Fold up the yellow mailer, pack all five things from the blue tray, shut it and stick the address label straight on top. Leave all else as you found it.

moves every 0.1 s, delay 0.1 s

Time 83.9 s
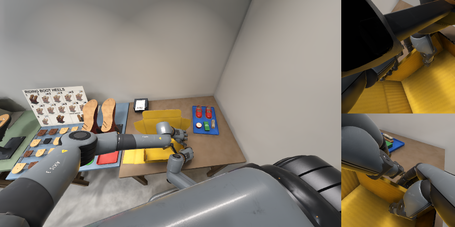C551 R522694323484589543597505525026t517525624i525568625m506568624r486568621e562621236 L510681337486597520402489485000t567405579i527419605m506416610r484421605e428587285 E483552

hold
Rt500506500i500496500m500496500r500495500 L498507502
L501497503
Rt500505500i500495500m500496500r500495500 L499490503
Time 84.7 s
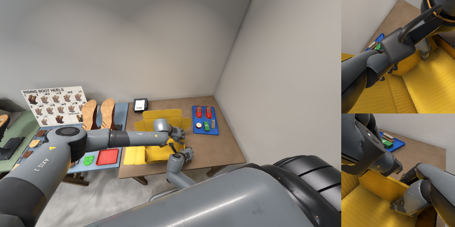C552 R522694322484589543597505525013t517532624i525562625m506561624r486559621e562621234 L501674335481596519403484484000t567405579i527419605m506409615r484421605e422582284 E483552

Rm500495500r500495500 L440477490499498500500e450469486
Rt500507499i500495499m500499499r500498500 L459481487496487499500
Rt501515497i499491498m500499499r500498499 L479488485492475498500
Rt502522494i499489497m500498498 L488491485491470498500
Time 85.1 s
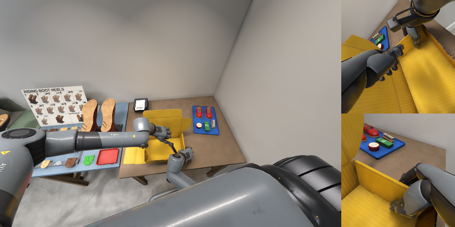C552 R522694322484589543597505526009t517533623i525560624m506559624r487555621e563621234 L481665329480598510407485466000t567405579i527419605m506415611r484421605e400574275 E483552

R501500500i499491497m500496498r500497499 L488493486491469498500
R503499501i499490497 L487495488491469498500
R506497502m500496499e506499502 L485497489492469498500
R511498504500501500500i499489497 L485499490494469498500
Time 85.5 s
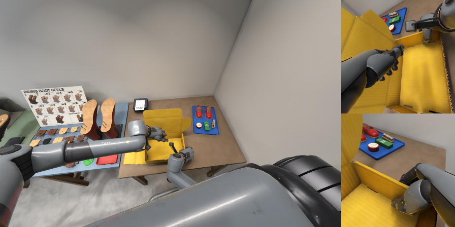C552 R523693323484589543597505525005t517537623i525559624m506558624r487554621e564621234 L475662323485598488432481429000t567405579i527419605m506415611r484421605e394580266 E483552

R514499506 L486501491497469499500
R516500506500501501500i499490496 L486502491499468500500e494515479
R516500505 L484502491500468500500e496514480
R512500504500501500500 L484503492500469500500e498515481
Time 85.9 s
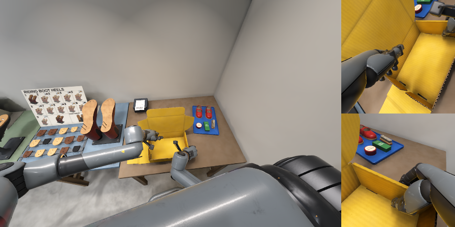C552 R529693325484589543597505524005t517536623i524558624m506557624r487554621e566621234 L469663320493598480467479408000t567405579i527419605m506415611r484421605e392585259 E483552

R508500503 L484504493500469501500e500515483
L483504493500469501500e502514484
L483504494500469501500e502513485
L482505496500468500500e504513488
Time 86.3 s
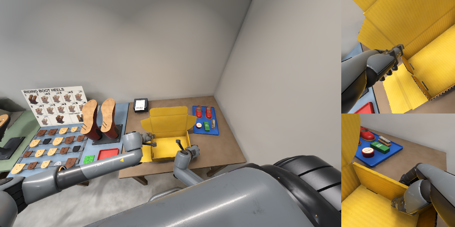C552 R532693326485589543597505524005t517536623i525558624m506557624r487554621e568620234 L461664316504598479519479404000t567405579i527419605m506415611r484421605e392593249 E483552

L481506497500468500500
L480506499499469500500
L479507501499469500500
L478508502499469500500e507510495
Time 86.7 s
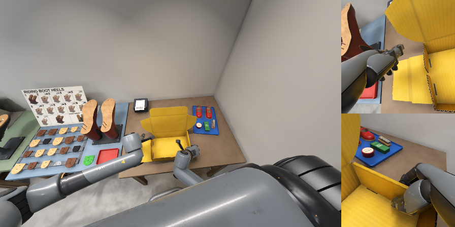C552 R532693326485589543597505524005t517536623i525558624m506557624r487554621e568620234 L453667316515598483561478424000t567405579i527419605m506415611r484421605e394598244 E483552

L477509503500468500500e508509497
L476509506500468500500
L476510507499469500500
L475511508499468500500
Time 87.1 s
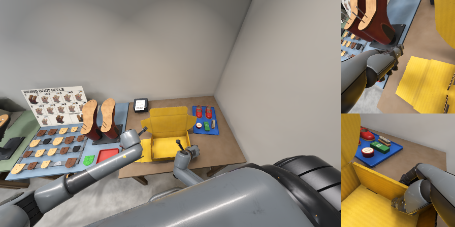C552 R532693326485589543597505524005t517536623i525558624m506557624r487554621e568620234 L444670318521597490587477457000t567405579i527419605m506415611r484421605e397601243 E483552

L476510508500471500500
L485507505500482500500
hold
L500500500
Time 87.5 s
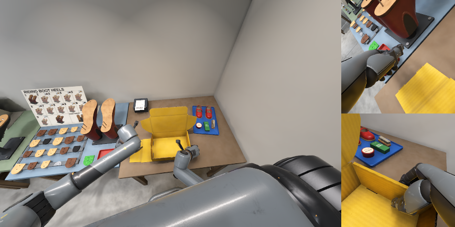C552 R532693326485589543597505524005t517536623i525558624m506557624r487554621e568620234 L436674321524597497596476489000t567405579i527419605m506415611r484421605e402605243 E483552

hold
hold
hold
R500499499
R500499498t503515495i499491497m500496498r500497499
